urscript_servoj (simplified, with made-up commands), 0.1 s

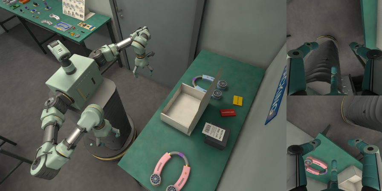R joints 106 49 -77 119 -118 135 114, 391 -226 204, 0 0 -100, 0 100 0, 80, tips 0 -48 146, 41 24 147, -41 24 147. L joints 98 57 -67 125 -125 145 15, 360 275 189, 0 0 -100, 100 -1 0, 93, tips 0 55 147, 47 -27 147, -47 -27 147. Torso joints 248. Base. Camera 791 -414 1038, -33 49 -81, 89 43 -10
right: servoj([1.8508, 0.8550, -1.3412, 2.0743, -2.0629, 2.3570, 1.9902])
right: rq_move(112)
right: set_thumb([0.000, -0.048, 0.146])
right: set_index([0.041, 0.024, 0.147])
right: set_middle([-0.041, 0.024, 0.147])
left: servoj([1.7189, 1.0024, -1.1746, 2.1881, -2.1867, 2.5221, 0.2675])
left: rq_move(87)
left: set_thumb([0.000, 0.055, 0.147])
left: set_index([0.047, -0.027, 0.147])
left: set_middle([-0.047, -0.027, 0.147])
set_torso([0.248])
set_base([0.000, 0.000, 0.0000])

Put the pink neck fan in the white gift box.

right: servoj([1.8514, 0.8553, -1.3405, 2.0760, -2.0623, 2.3578, 1.9913])
right: rq_move(111)
right: set_thumb([0.000, -0.048, 0.147])
right: set_index([0.042, 0.024, 0.147])
right: set_middle([-0.042, 0.024, 0.147])
left: servoj([1.7189, 1.0032, -1.1731, 2.1898, -2.1856, 2.5224, 0.2686])
left: set_index([0.047, -0.028, 0.146])
left: set_middle([-0.047, -0.028, 0.146])
set_base([0.040, 0.046, -0.0415])
